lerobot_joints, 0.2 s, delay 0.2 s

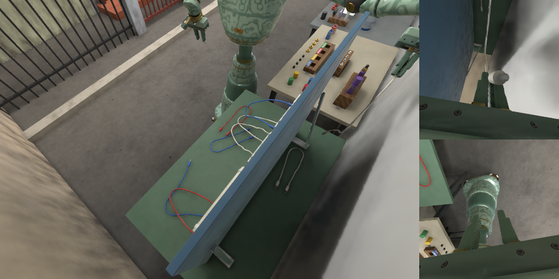R joints 111 33 -121 116 130 -80 96, 342 -140 1196, -17 1 -99, -1 -100 0, 30. L joints 78 65 -12 32 100 -107 161, 470 724 1388, 72 -11 -69, 16 99 0, 5. Torso joints 558. Base. Camera 1210 487 1859, -41 -31 -86, -52 85 -6
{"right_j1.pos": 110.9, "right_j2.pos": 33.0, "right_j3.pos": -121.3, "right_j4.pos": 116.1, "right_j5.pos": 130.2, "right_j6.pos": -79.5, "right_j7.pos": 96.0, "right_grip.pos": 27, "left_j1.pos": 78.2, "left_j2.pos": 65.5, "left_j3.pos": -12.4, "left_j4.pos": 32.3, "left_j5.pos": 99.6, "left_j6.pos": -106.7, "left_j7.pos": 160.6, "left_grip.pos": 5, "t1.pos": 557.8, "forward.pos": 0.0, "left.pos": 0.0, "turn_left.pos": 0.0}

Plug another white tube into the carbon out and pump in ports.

{"right_j1.pos": 110.9, "right_j2.pos": 33.0, "right_j3.pos": -121.3, "right_j4.pos": 116.1, "right_j5.pos": 130.2, "right_j6.pos": -79.5, "right_j7.pos": 96.0, "right_grip.pos": 27, "left_j1.pos": 78.2, "left_j2.pos": 65.5, "left_j3.pos": -12.3, "left_j4.pos": 32.3, "left_j5.pos": 99.7, "left_j6.pos": -106.7, "left_j7.pos": 160.6, "left_grip.pos": 0, "t1.pos": 557.8, "forward.pos": 0.1, "left.pos": 0.0, "turn_left.pos": 0.0}
